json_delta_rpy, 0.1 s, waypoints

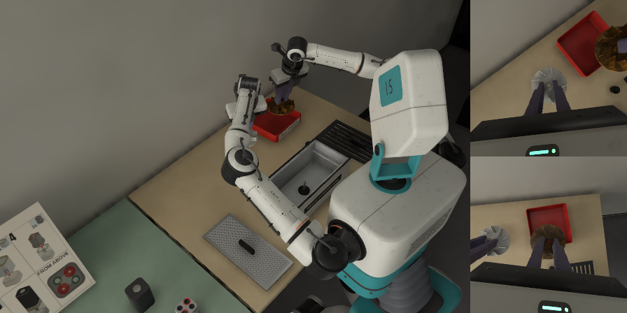R 632 -157 166, 29 -4 -96, -14 -99 0, 22. L 630 25 119, 28 -10 -95, -34 -94 0, 23. Base. Camera -262 704 1147, 57 -40 -72, -62 -78 -5

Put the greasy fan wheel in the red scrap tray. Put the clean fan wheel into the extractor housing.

{"right": {"position": {"x": 38.4, "y": -4.7, "z": -48.9}, "rotation": {"roll": -0.1, "pitch": -0.9, "yaw": 0.0}, "grip": 0.00}, "left": {"position": {"x": -48.9, "y": -6.4, "z": 53.8}, "rotation": {"roll": 0.3, "pitch": 0.1, "yaw": -0.2}, "grip": 0.00}, "base": {"forward": -0.1, "left": 0.0, "turn_left": 0.0}}
